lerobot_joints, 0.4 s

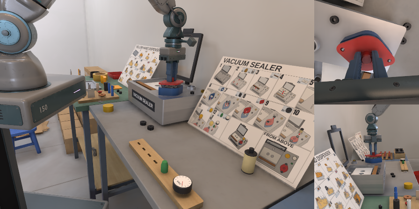R joints -27 35 0 101 0 44 61, 525 232 173, 0 0 -100, -56 -83 0, 19. Torso joints 499. Camera 560 -583 337, -10 94 -32, 99 12 3
{"j1.pos": -26.7, "j2.pos": 34.7, "j3.pos": -0.1, "j4.pos": 100.9, "j5.pos": -0.4, "j6.pos": 44.3, "j7.pos": 61.1, "grip.pos": 17, "t1.pos": 499.3}

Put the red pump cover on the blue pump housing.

{"j1.pos": -26.5, "j2.pos": 35.5, "j3.pos": 0.0, "j4.pos": 101.8, "j5.pos": -0.2, "j6.pos": 42.3, "j7.pos": 60.8, "grip.pos": 0, "t1.pos": 499.3}
